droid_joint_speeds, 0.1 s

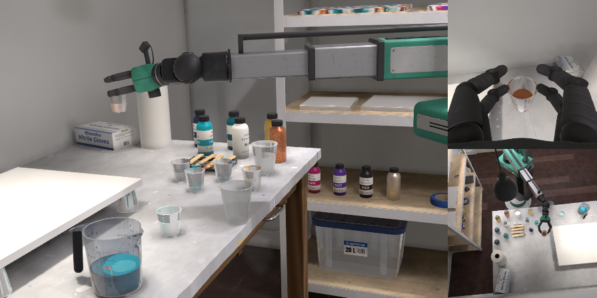R joints -68 141 168 -69 -35 163, 542 869 293, 81 56 -21, 57 -82 0, 44, tips 18 -31 146, 18 30 146, -18 31 147, -18 -31 146. Torso joints 814. Camera -1006 1162 511, 90 -34 -26, -37 -93 -5

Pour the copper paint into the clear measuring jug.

[0.00, 0.001, 0.002, 0.11, -0.02, -0.10, 0.64, 0.000, 0.000, 0.000, 0.000, 0.000, 0.000, 0.000, 0.000, 0.000, 0.000, 0.000, 0.000, 0.070]
